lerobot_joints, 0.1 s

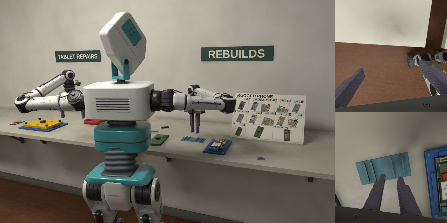R joints 65 71 -62 118 -95 98 77, 385 -336 67, 0 -1 -100, -53 -85 1, 28. L joints 135 98 -107 129 104 -115 35, 269 410 179, 0 0 -100, 0 -100 0, 128. Torso joints 386. Base. Camera -1305 -526 616, 95 20 -24, 20 -98 -4
{"right_j1.pos": 64.8, "right_j2.pos": 71.3, "right_j3.pos": -61.9, "right_j4.pos": 118.2, "right_j5.pos": -95.3, "right_j6.pos": 97.6, "right_j7.pos": 76.7, "right_grip.pos": 22, "left_j1.pos": 134.5, "left_j2.pos": 98.0, "left_j3.pos": -106.9, "left_j4.pos": 129.5, "left_j5.pos": 103.7, "left_j6.pos": -114.5, "left_j7.pos": 35.4, "left_grip.pos": 100, "t1.pos": 385.7, "forward.pos": 0.0, "left.pos": 0.0, "turn_left.pos": 0.0}

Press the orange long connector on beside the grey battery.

{"right_j1.pos": 69.4, "right_j2.pos": 59.7, "right_j3.pos": -65.8, "right_j4.pos": 115.0, "right_j5.pos": -97.1, "right_j6.pos": 99.7, "right_j7.pos": 93.1, "right_grip.pos": 22, "left_j1.pos": 134.6, "left_j2.pos": 97.9, "left_j3.pos": -106.8, "left_j4.pos": 129.4, "left_j5.pos": 103.8, "left_j6.pos": -114.6, "left_j7.pos": 35.4, "left_grip.pos": 100, "t1.pos": 384.9, "forward.pos": 0.0, "left.pos": 0.0, "turn_left.pos": 0.0}
